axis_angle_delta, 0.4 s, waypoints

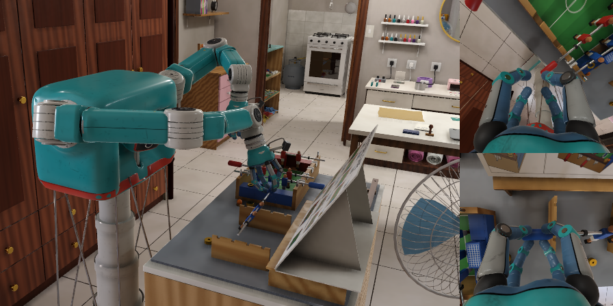R 484 99 126, 41 -4 -91, -64 -73 -26, 21, tips 0 -19 121, 20 0 123, 0 16 123, -15 0 122. L 269 358 184, -1 0 -100, 100 3 -1, 27, tips 0 20 123, 20 0 123, 0 -20 123, -20 0 123. Base. Camera 852 -1131 675, -36 87 -33, 92 39 4

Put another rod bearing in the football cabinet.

right position: -1.4 -0.4 1.2; rotation: -0.02 1.00 0.01 8.4; gripper: 0.7; thumb: 0.0 2.2 -1.4; index: -3.8 0.0 -2.8; middle: 0.0 -3.6 -2.9; ring: 3.3 0.0 -2.7
left position: 0.0 -0.1 0.0; gripper: 2.7; thumb: 0.0 -0.1 0.0; index: 0.1 0.0 0.0; middle: 0.0 0.0 0.1; ring: 0.0 0.0 0.1
base: 0.0 0.0 0.0
